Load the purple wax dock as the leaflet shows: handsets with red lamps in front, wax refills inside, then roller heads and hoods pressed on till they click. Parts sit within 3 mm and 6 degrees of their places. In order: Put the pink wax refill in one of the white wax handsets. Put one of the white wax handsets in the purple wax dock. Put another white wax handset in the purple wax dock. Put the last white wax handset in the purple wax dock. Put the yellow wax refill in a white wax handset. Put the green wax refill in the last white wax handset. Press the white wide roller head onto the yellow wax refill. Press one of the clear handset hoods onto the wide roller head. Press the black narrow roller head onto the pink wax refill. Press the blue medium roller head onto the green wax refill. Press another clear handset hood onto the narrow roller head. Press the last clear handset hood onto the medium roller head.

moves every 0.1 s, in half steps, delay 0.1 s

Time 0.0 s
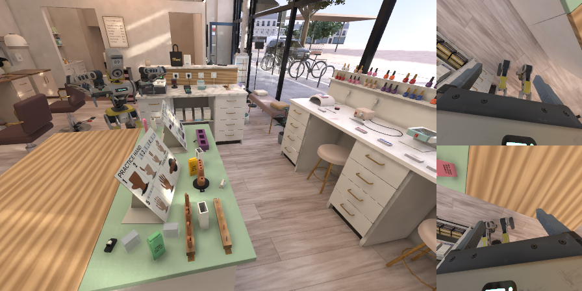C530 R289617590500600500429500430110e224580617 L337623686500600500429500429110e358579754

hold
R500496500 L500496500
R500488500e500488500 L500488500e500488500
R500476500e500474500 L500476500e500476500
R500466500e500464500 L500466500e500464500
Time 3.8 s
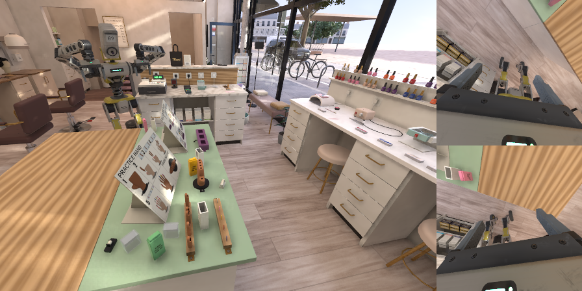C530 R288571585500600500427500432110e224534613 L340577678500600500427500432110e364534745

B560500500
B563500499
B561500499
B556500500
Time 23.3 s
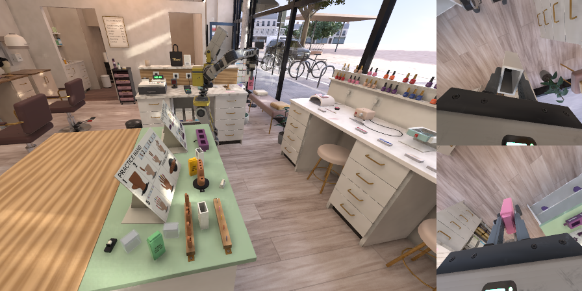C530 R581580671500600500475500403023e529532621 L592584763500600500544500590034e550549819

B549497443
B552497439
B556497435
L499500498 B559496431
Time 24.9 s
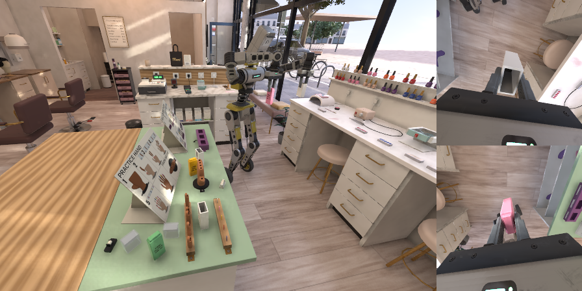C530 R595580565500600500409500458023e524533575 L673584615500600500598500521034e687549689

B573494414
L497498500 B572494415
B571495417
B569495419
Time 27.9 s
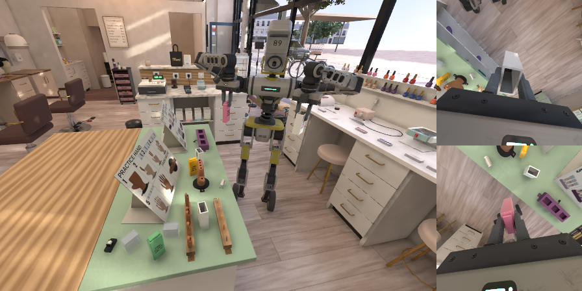C530 R515580486500600500413500549023e480532549 L602584452499600500575500434034e666550477

B505500471
R498500501 B506500464
L497498500 B507500458
B509499451
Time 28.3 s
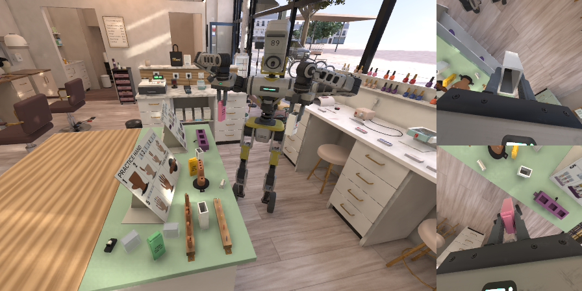C530 R507580491500600500417500556023e477532559 L590584450500600500568500427034e655550468

B510499445
B510499439
B511500434
R500498503 B512500430
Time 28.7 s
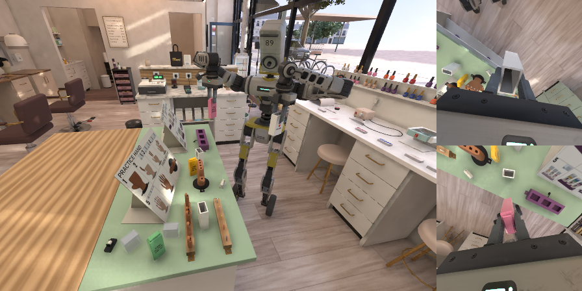C530 R492580503500600500428500570023e475532576 L567584448500600500555500417034e633549455

L498500501 B512499426
B513499422
B514499419
B514499417
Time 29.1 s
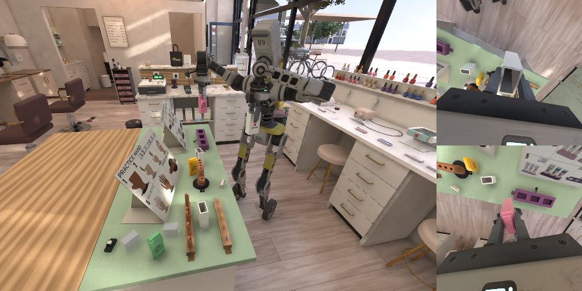C530 R477580523500600500446500584023e477533598 L538584453500600500535500406034e603549444

B514499416
B514499415
B515499415
B515499416
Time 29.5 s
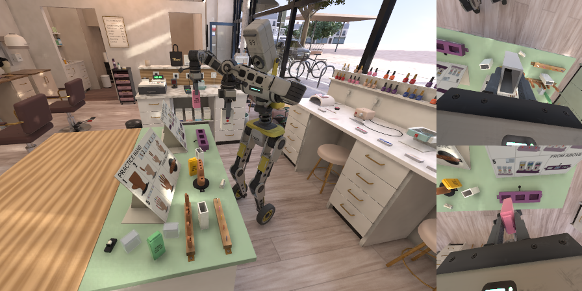C530 R468580545500600500465500594023e482533616 L512584463500600500514500401034e577549441

B514499417
B513499418
B513499421
B513499424
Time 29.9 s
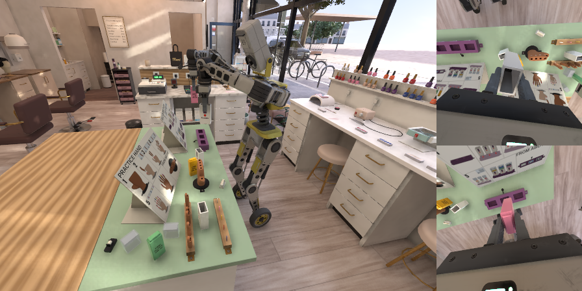C530 R462580575500600500493500600023e498533641 L482584484500600500486500401034e535549446

B513499428
B512499433
B510499438
B509499443
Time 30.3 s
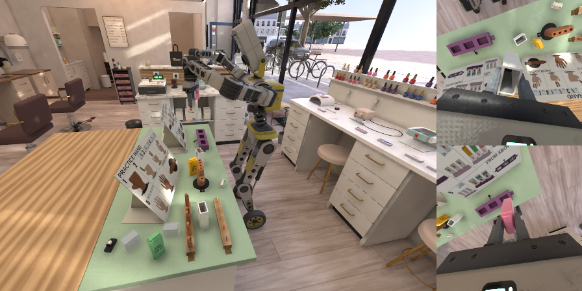C530 R463580596500600500511500599023e508533652 L466584503500600500468500405034e514549453

L502498499 B509500449
B508500455
L500500497 B506500462
R500498497 B505500469
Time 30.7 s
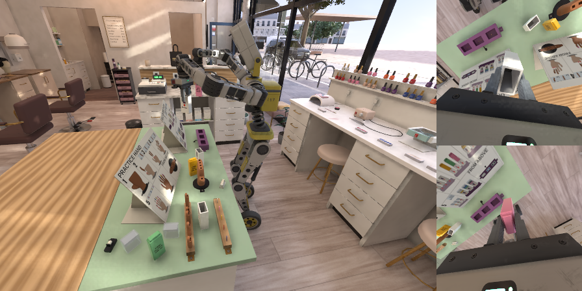C530 R468580614500600500528500596023e523533662 L454584522500600500452500412034e493549465

B504500477
B503500484
R499500498 L500500497 B502500491
hold
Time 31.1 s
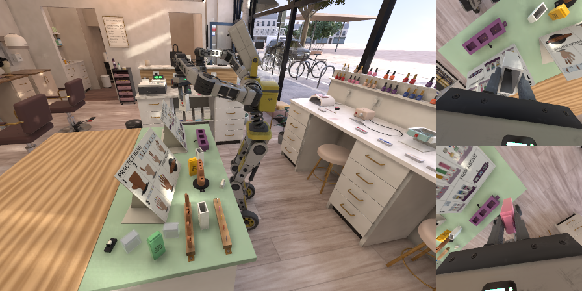C530 R470580620500600500534500594023e527532664 L451584529500600500447500415034e487550469

hold
hold
hold
hold
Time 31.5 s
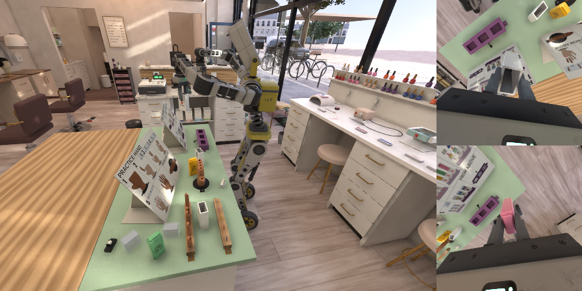C530 R470580620500600500534500594023e527532664 L451584529500600500446500416034e487550469

L502500506500492500500
L506500516500480500500
L512504532500462500500
L516512545500444500500
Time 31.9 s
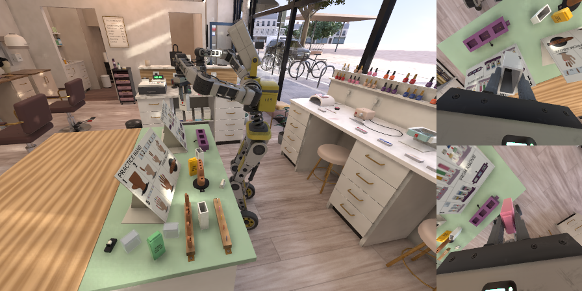C530 R470580620500600500534500594023e527532664 L452584532500600500460500408034e486549471

L522528558500430500500
L526542565500418500500e488496537
L525560568500412500500e484502543
L524574570500412500500e483512544
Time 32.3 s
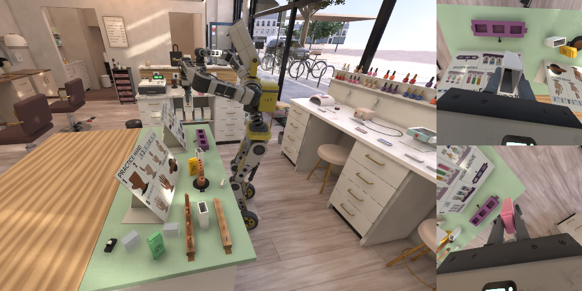C530 R470580620500600500534500594023e527533664 L456591544499600500508500400034e484549477

L524584570502412499500e481520548
L527586570502412499500e482522553
L527586570500412500500e484524557
L525586571500410500500e485530561
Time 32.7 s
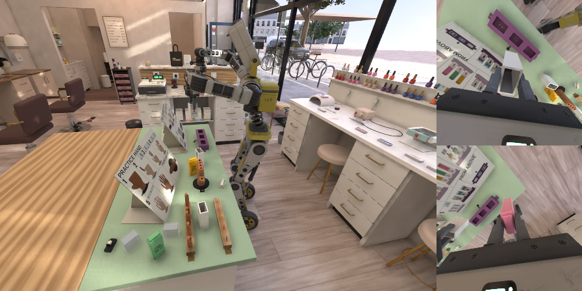C530 R470580620500600500534500594023e527532664 L462612561500600500572500431034e479554491

L524586570501410502500e487534567
L525586568501412502500e491536569
L524584564500418500500e496538568
L522580558500426500500e500536564
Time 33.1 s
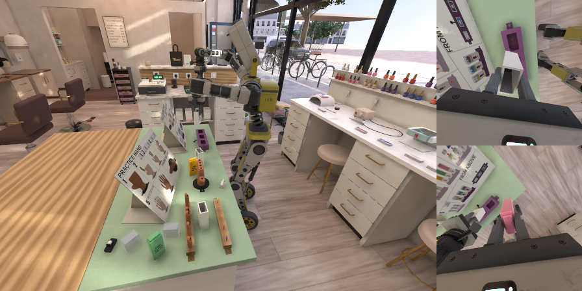C530 R470580620500600500534500594023e527532664 L467628574500600499598500481034e477559502

L516570542501444502500
L509556529501462502500
L505536514502480499500
L502520506
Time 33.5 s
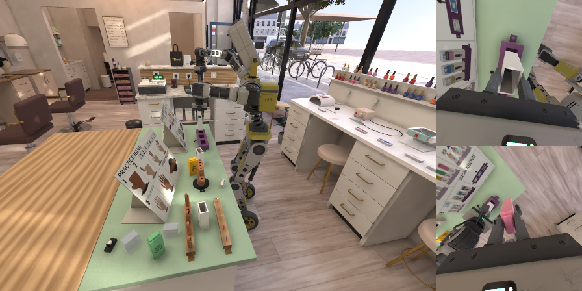C530 R470580620500600500534500594023e527532664 L470642582500600500598500518034e477567513

L501508502
L500502500
hold
L499498498500498500500
hold
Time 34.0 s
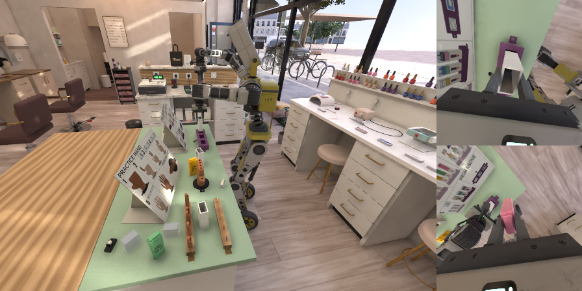C530 R470580620500600500534500594023e527532664 L470644582500600500598500519034e477569514

hold
hold
L500506500
L502512499
L502514499
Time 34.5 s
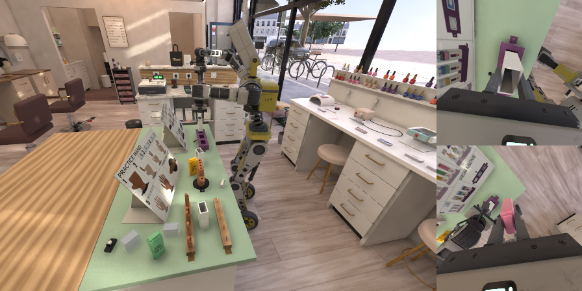C530 R470580620500600500534500594023e527532664 L470646582500600500598500519034e477570514

L500512500
L500514500
L500516500
L500520500
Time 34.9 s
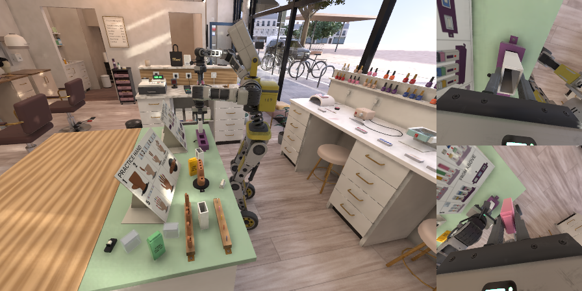C530 R470580620500600500534500594023e527532664 L470649582500600500598500519034e477572514

L500524500
L500532500501502502500
L500540500
L499544498
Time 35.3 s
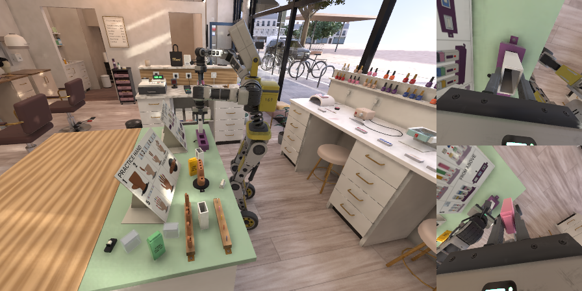C530 R471580620500600500534500594023e527532664 L470649582498600500598502519034e478572515

L499546498
hold
L497546497
hold
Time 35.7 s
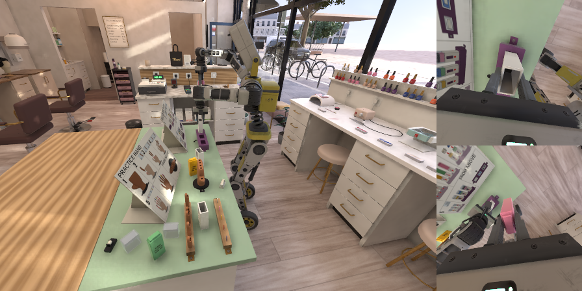C530 R471580620500600500534500594023e527532664 L470649583498600500598502519034e478572514

L497546497499500496500
Le502518509
hold
hold
L497528497
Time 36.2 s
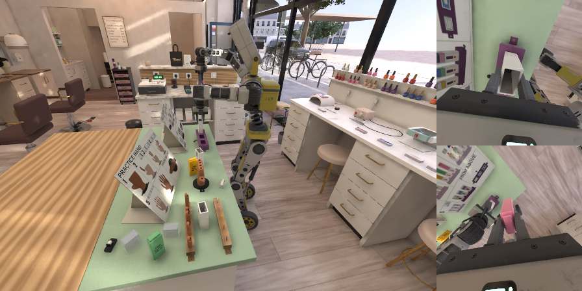C530 R471580620500600500534500594023e527531665 L470649583498600501598502519034e478571515

L497512497
L497500497
L499490498
L500490497
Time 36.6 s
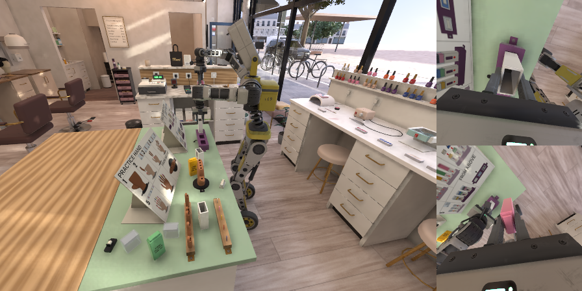C530 R470580620500600500534500594023e527532665 L470648583500600500598500519034e477571514

hold
L500498500
hold
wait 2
L501502502
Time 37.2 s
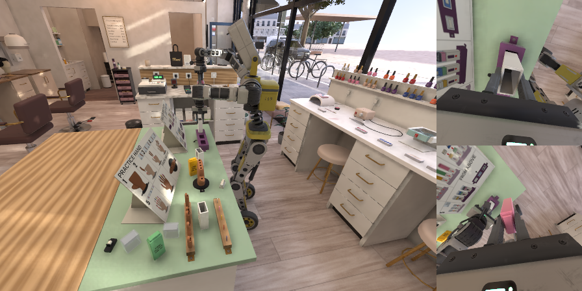C530 R470580620500600500534500594023e527531665 L470647582499600500598501519034e477570514

hold
L500504503
L500506503
L500508500
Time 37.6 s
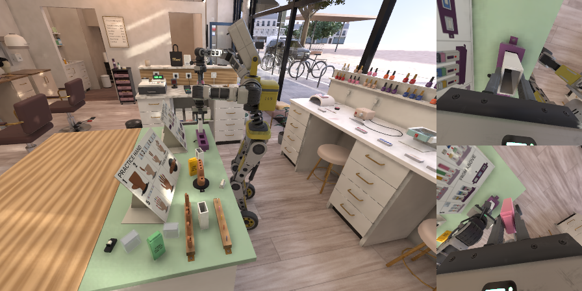C530 R470580620500600500534500594023e527531665 L470648583499600500598501519034e478571514

L502508499
L500510500
L500514500
L500516500
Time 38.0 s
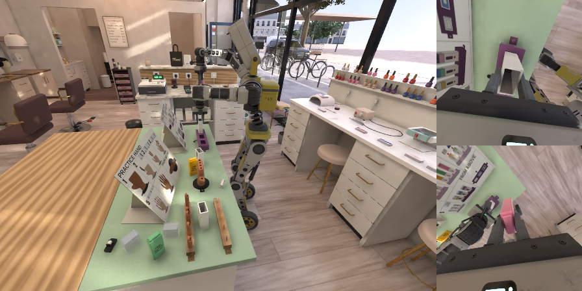C530 R470580620500600500534500594023e527531665 L470649583499600500598501519034e478571515

hold
hold
L500506500
L500498500
L500496500
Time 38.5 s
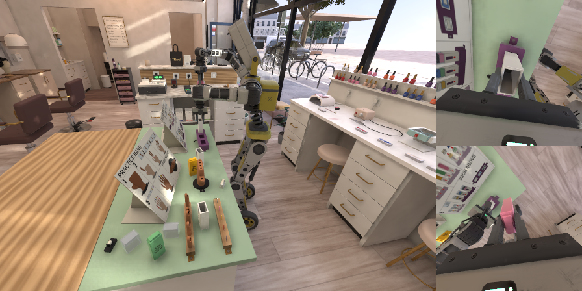C530 R470580620500600500534500594023e527532665 L470649583499600500598501519034e478572515

hold
hold
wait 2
L501500502
hold
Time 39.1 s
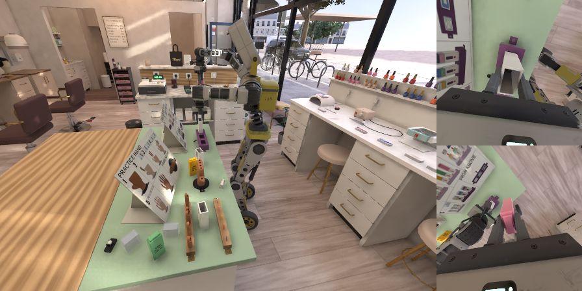C530 R470580620500600500534500594023e527531665 L470648583499600500598501519034e478571515

L503502500
L503504500
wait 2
L500504500
L500506500
L500512500
L500516500
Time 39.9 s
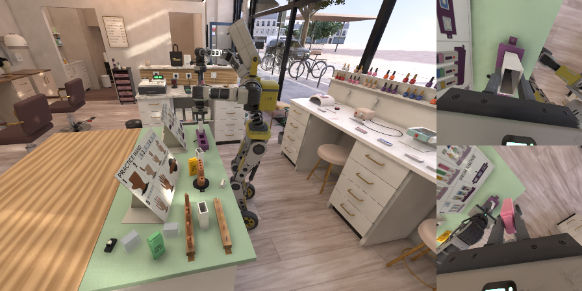C530 R470580620500600500534500594023e527531665 L470649583499600500598501519034e478572515

hold
hold
L500506500
L499498498
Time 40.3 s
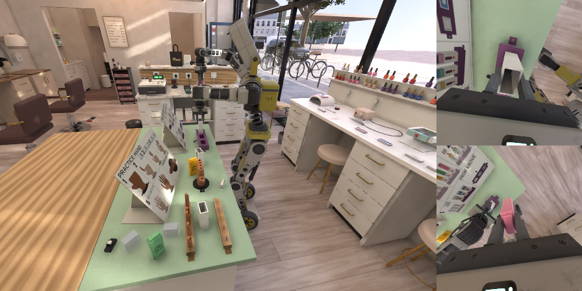C530 R470580620500600500534500594023e527531665 L470649583500600501598500519034e478572514

L500496497
hold
L500498500
hold
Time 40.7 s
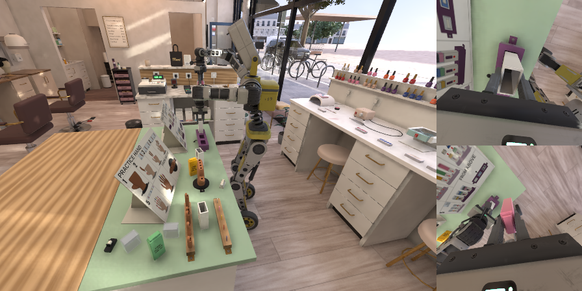C530 R470580620500600500534500594023e527532665 L470648583499600500598501519034e478572514

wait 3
L500500500
L500502500e500492503
L500504500
L500508500
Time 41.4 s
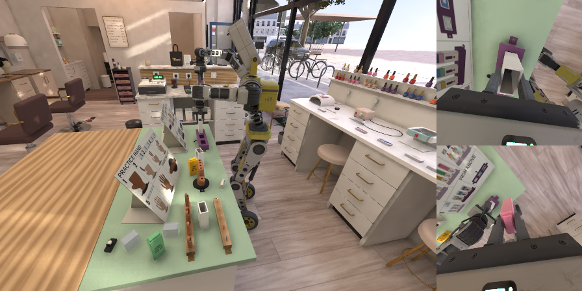C530 R470580620500600500534500594023e527532665 L470649583499600500598501519034e478571515

L500512500
hold
hold
L500508500
L500504500
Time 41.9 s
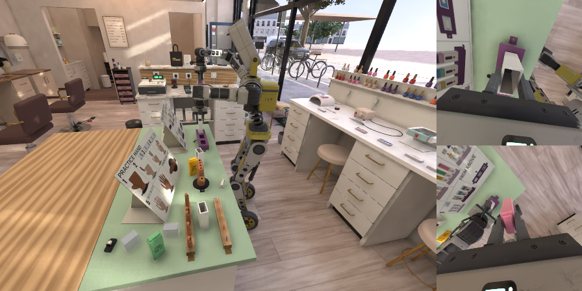C530 R470580620500600500534500594023e527532664 L470649583500600499598500519034e478571515

L498502501
L500502503
L500504503
hold
L500506500
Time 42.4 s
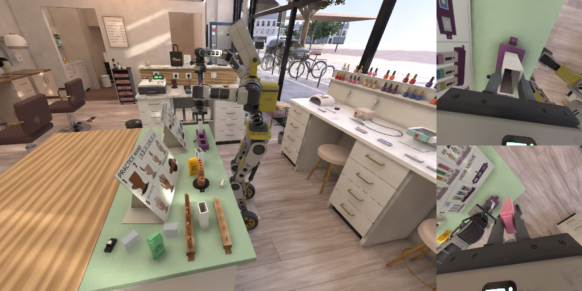C530 R470580620500600500534500594023e527532664 L470650583500600500598501519034e478571515

L500508500
L500506500
hold
hold
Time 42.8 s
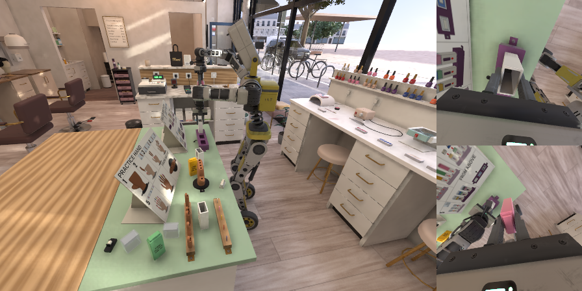C530 R470580620500600500534500594023e527532664 L470651583500600500598500519034e478572515

L499506498
L500514497
L502516499
L500514500
L500512500
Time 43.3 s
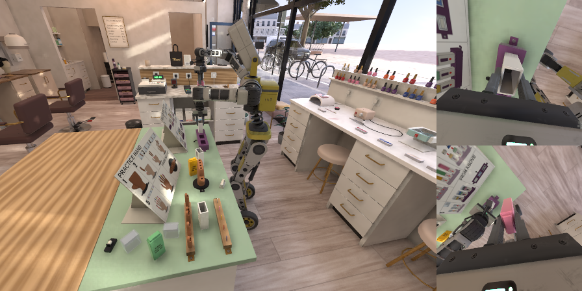C530 R470580620500600500534500594023e527532664 L470653583499600500598501519034e478574515

L500508500
hold
hold
L500504500500500500519
hold
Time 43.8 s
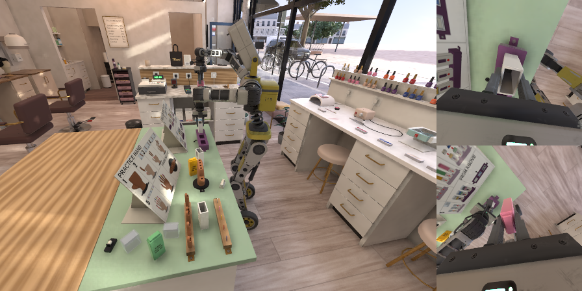C530 R470580620500600500534500594023e527532664 L470654583500600500598500519034e478575516

hold
hold
L500498500
L500488500
L500476500
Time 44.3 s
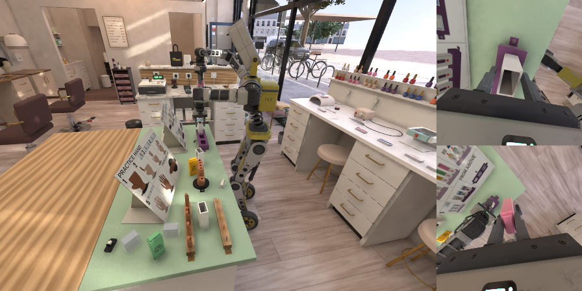C530 R470580620500600500534500594023e527532665 L470655583500600500598500519053e478575516

L500458500
L502446499
L502452493500504500500
L501470483500508500529
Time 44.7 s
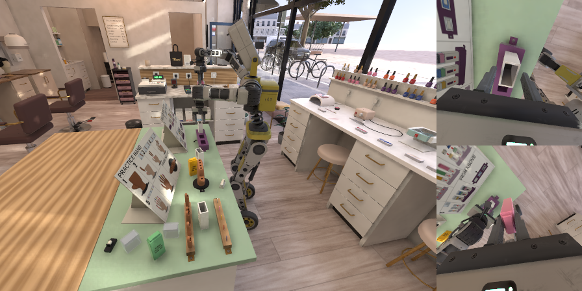C530 R470580620500600500534500594023e527532665 L470647583499600500598501519053e477570514

L503486460499516498500e495482464
L504496435499526498500e494484439
L506502404500538500500e496486408
L509504380500548500500e504484387
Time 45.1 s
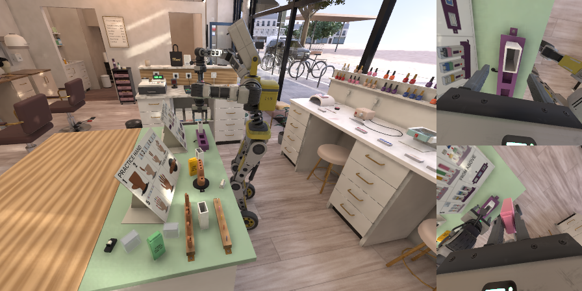C530 R470580620500600500534500594023e527531665 L471643575500600500600500507082e477566506

L510502369500554500500e515484375
L510502366499556498500e527490370
L509504365499556498500e538490376
L510508363497556500500e550494379
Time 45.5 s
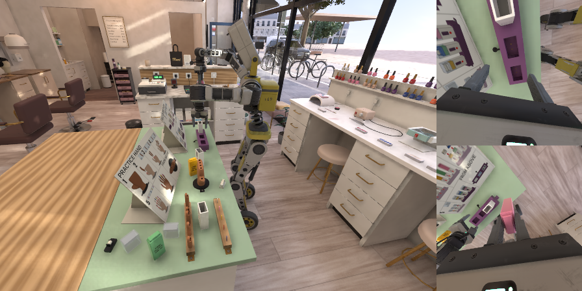C530 R470580620500600500534500594023e527532665 L473643548499600501595501469082e479564480

L510506363498556501500e564496382
L510506363500556500500e578500386
L510506363499556498500e591504391
L510506366499556498500e600508402
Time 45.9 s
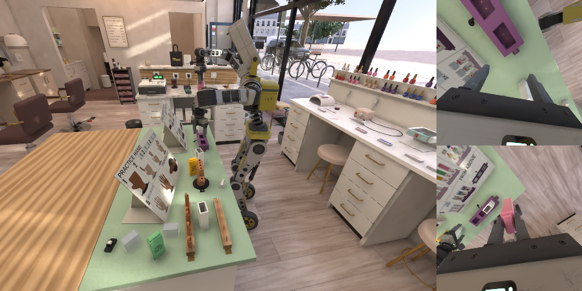C530 R470580620500600500534500594023e527532665 L475645519499600501575501434082e493563454

L508506376499552498500e600512417
L507506393498546501500e590520439
L505506418498534501500e571522459
L504504444497522500500
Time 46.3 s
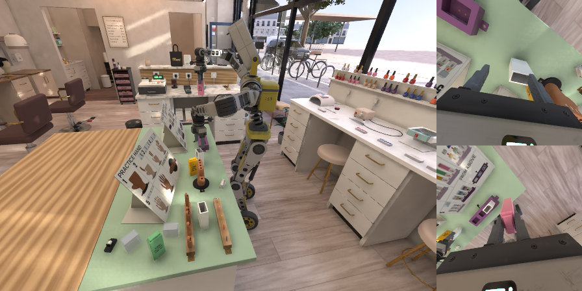C530 R470580620500600500534500594023e527532665 L477646493500600501545501411082e514566436

L501502470499512498500
L499502490
hold
hold
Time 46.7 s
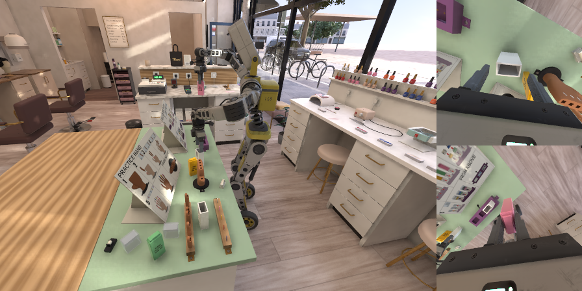C530 R470580620500600500534500594023e527532665 L477646485500600500535500406082e521568432

hold
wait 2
L500502500500494500500
L500506500498488501500
L498514501498486501500
